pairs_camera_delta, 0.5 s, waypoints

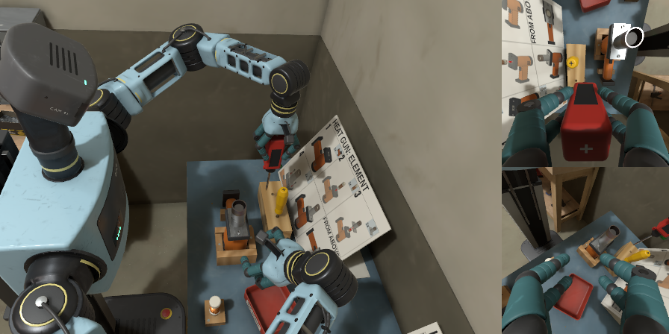R 19 184 747, -47 5 88, 59 -73 35, 41, tips 19 -29 131, 19 28 131, -19 28 131, -19 -28 130. L 61 -41 925, -10 68 73, -98 4 -18, 32, tips 18 24 130, 19 -24 130, -19 -26 130, -19 26 130. Base. Camera 946, 9 -67 -73

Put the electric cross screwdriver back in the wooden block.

R: position x=-3 y=+13 z=-1 rotation rx=-10.0 ry=-2.9 rz=-37.8 grip=+4 thumb thumb_x=+0 thumb_y=-1 thumb_z=+0 index index_x=+0 index_y=+2 index_z=+0 middle middle_x=+0 middle_y=+2 middle_z=+0 ring ring_x=+0 ring_y=-3 ring_z=+0 | L: position x=+24 y=+9 z=+67 rotation rx=+0.3 ry=+0.9 rz=+0.6 grip=-15 thumb thumb_x=-1 thumb_y=-21 thumb_z=-7 index index_x=+1 index_y=+35 index_z=-17 middle middle_x=+1 middle_y=+38 middle_z=-20 ring ring_x=+1 ring_y=-37 ring_z=-19 | base forward=+0 left=+0 turn_left=+0.0
